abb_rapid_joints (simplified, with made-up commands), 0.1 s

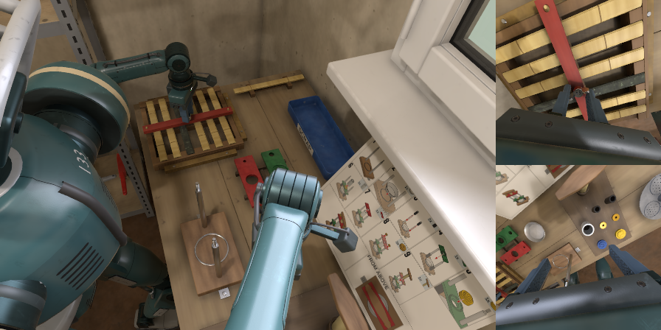R joints 118 17 -106 97 -64 80 -105, 416 -18 272, 0 0 -100, 0 -100 0, 110. L joints -52 42 56 118 63 -97 -25, 171 533 62, 0 0 -100, -21 -98 0, 29. Torso joints 391. Base. Camera 364 -245 845, 0 60 -80, 100 2 1
T_ROB_R: MoveAbsJ [118.0,16.7,-106.1,97.3,-64.1,80.1,-105.4], v10, fine, tool0;
T_ROB_R: g_MoveTo 110.0;
T_ROB_L: MoveAbsJ [-51.8,41.6,55.6,118.3,62.7,-97.0,-25.4], v10, fine, tool0;
T_ROB_L: g_MoveTo 29.2;
Set_torso [391.4];
Set_base [0.0,0.0,0.0];

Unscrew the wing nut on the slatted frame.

T_ROB_L: MoveAbsJ [-46.5,38.8,55.3,118.4,59.3,-101.5,0.1], v300, fine, tool0;
T_ROB_L: g_MoveTo 29.1;
